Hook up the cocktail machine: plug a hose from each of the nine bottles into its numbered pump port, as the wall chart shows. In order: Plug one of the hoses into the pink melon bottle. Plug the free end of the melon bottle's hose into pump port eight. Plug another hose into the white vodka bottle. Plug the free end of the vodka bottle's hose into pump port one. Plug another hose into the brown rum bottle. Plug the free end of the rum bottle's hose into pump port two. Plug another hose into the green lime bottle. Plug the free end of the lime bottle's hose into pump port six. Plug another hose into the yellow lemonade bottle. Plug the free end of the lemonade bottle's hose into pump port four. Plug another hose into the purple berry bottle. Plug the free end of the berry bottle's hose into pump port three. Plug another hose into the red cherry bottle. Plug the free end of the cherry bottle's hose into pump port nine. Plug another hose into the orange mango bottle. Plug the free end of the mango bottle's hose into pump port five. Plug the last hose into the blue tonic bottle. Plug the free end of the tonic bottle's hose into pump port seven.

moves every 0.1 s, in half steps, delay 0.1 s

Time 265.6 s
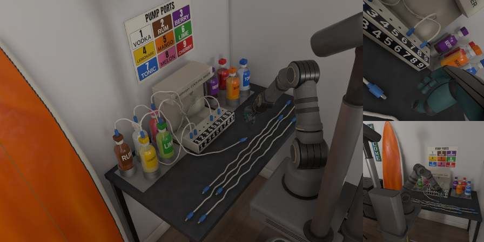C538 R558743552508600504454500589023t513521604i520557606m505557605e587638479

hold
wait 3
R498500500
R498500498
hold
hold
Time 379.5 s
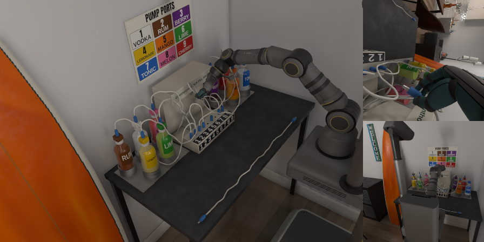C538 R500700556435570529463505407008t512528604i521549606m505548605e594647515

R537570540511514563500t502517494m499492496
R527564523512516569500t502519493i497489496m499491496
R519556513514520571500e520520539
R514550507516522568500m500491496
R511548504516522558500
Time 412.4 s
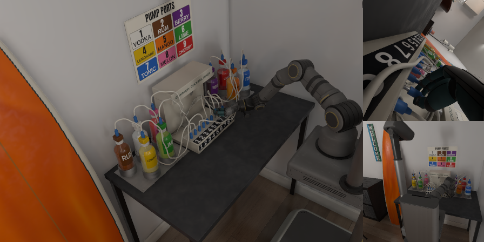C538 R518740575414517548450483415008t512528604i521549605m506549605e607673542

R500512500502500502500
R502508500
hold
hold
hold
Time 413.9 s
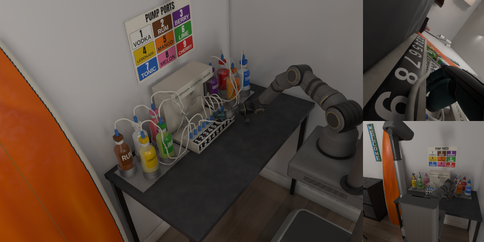C538 R518746575414523546449473418007t507532603i521550606m504552606e606678543

hold
hold
R502524508
R502524510
R502526510
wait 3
R501516506504500491500
R500508502508500488500
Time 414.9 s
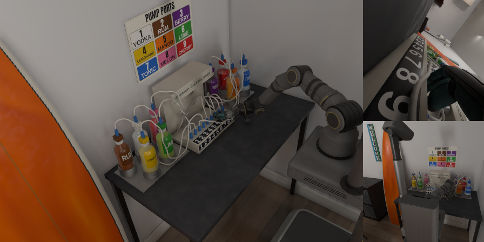C538 R518746575414523545450473418007t507532603i521551606m504553606e606679543

R498502500512500487500
R498496498512500487500
R498494498510500490500
Rt504514495i498490496m500491496
R498496500t500505498i499497499m500498499
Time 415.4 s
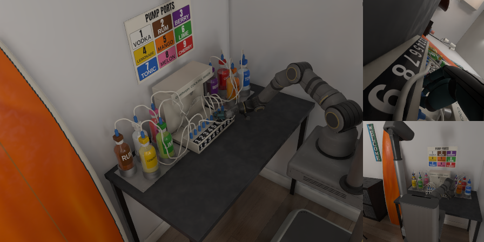C538 R518745575415525547449481416007t509530604i521550606m504551605e605674542

Rt499501499i500501500m500502500
R500498500t499500499i500502500m500503500
Rt499499500i500502500m500503500
Rt499499500i499502500m499503500
Rt500495500i499506499m500505500
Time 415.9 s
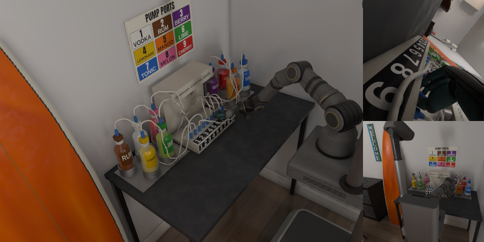C538 R518745575415525547448482416013t508528604i521553606m504554605e605673542

Rt502494500i499505499m501503500
Rt504493501i499503500m501501500
Rt505494501i499500500m501499500
Rt505494501i500499500
hold
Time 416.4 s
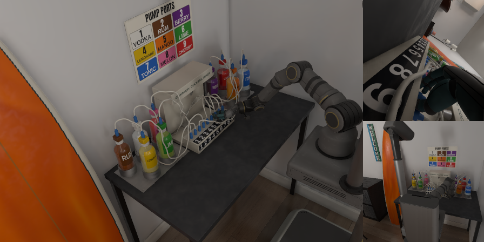C538 R518745575415525547448482416020t513524604i520557606m505557605e605673542

R502500502
R506498499t501495501
R515496495t501494501e515490503
R536492485
R556486472t500495501
R572480465
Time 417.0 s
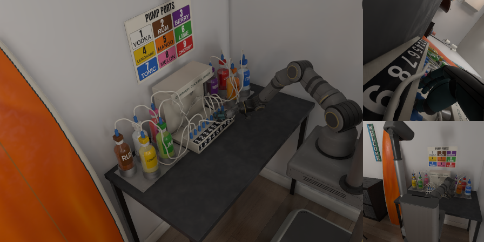C538 R521744573415525547448482416022t515522604i520557606m505556605e608671542

R581476457t499492501i500503500m500503500
R588470452t498493500i500508500m500509500
R596460448t499493500i500511500m500511500
R607442442t499495499
R612424439
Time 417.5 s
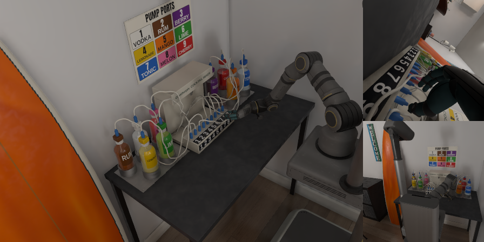C538 R536739565415525547448482416041t513512605i520565606m505565605e616658539

R609412441
R597408446
R585410454
R575414458
R559430468
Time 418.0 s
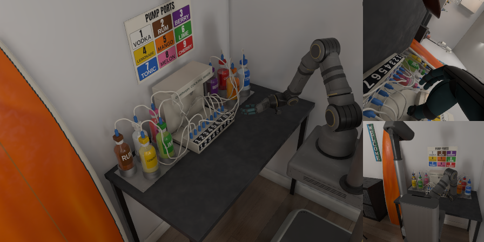C538 R555723555416525547448483416045t513510604i520568606m505568605e625640526

R542448477
R524470487
hold
hold
hold
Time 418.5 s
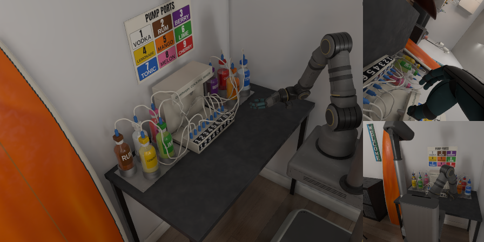C538 R562715551415525547448482416045t513510604i520568606m505568605e628635519

hold
hold
hold
hold
hold
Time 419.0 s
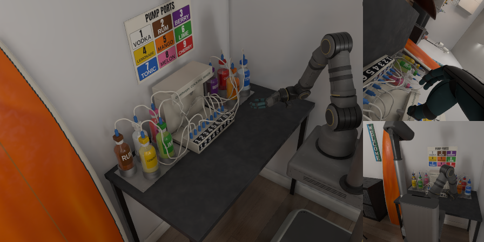C538 R562715551415525547448482416045t513510604i520568606m505568605e628635519

hold
hold
hold
hold
hold
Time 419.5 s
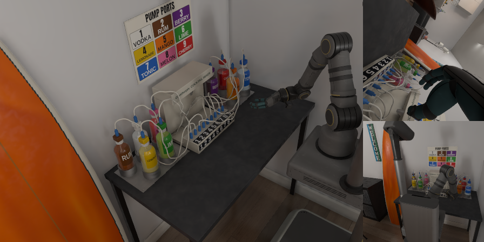C538 R562715551415525547448482416045t513510604i520568606m505568605e628635519

done
